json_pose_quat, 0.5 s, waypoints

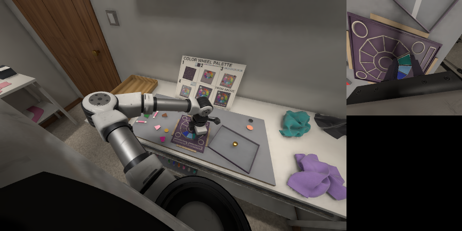R 603 84 801, 0 0 -100, -80 -61 0, 32. Base. Camera 239 36 1360, 59 30 -75, 46 -89 0
{"arm": {"position": [0.603, 0.084, 0.801], "rotation": [0.000, 0.896, -0.444, -0.001], "gripper": 0.032}, "base": [0.000, 0.000, 0.000]}

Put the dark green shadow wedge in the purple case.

{"arm": {"position": [0.602, 0.084, 0.800], "rotation": [0.001, 0.896, -0.444, -0.001], "gripper": 0.047}}
